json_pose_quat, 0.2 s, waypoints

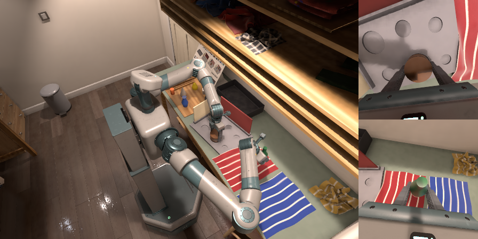R 539 -401 171, 55 -1 -83, -2 -100 0, 47. L 448 -55 44, 0 0 -100, -3 -100 0, 83. Base. Camera -90 -838 1318, 23 62 -75, 88 -46 -11
{"right": {"position": [0.539, -0.401, 0.171], "rotation": [0.002, 0.957, -0.011, 0.289], "gripper": 0.047}, "left": {"position": [0.448, -0.055, 0.044], "rotation": [0.002, 1.000, -0.014, -0.002], "gripper": 0.083}, "base": [0.000, 0.000, 0.000]}

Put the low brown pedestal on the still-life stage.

{"right": {"gripper": 0.041}, "left": {"position": [0.448, -0.055, 0.041], "rotation": [0.002, 1.000, -0.013, -0.002], "gripper": 0.076}}
